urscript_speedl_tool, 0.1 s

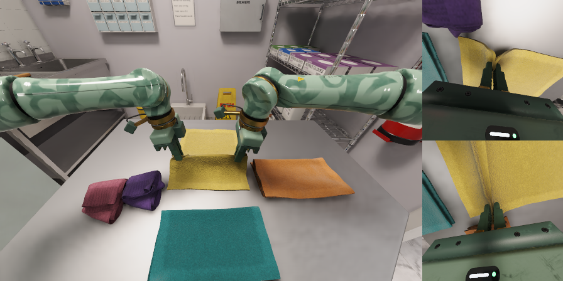R 84 319 304, -14 99 1, 5 -1 100, 7. L -101 321 310, 17 99 -2, 5 1 100, 6. Base. Head 0 40. Camera 1222, 0 64 77, 100 0 0

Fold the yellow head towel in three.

speedl(in_tool([0.013, -0.007, -0.131, 0.00, 0.00, 0.00]), a=5) # right
rq_move(245) # right
speedl(in_tool([-0.025, -0.014, -0.128, 0.00, 0.00, 0.00]), a=5) # left
rq_move(246) # left
set_base([0.000, 0.000, 0.00])
set_head([0.00, 0.00])
